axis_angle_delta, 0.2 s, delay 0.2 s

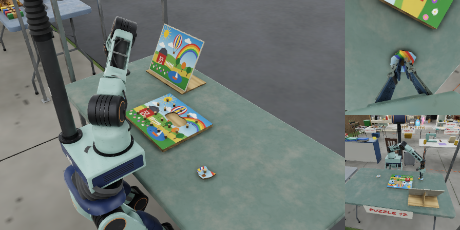R 313 529 36, 0 0 -100, -77 -64 0, 12. Base. Camera -312 -888 1019, 46 66 -59, 81 -59 -3

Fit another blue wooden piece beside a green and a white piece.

position: 1.2 -3.5 4.1; rotation: 0.01 -0.01 -1.00 21.9; gripper: 0.0
base: 0.0 0.0 0.0
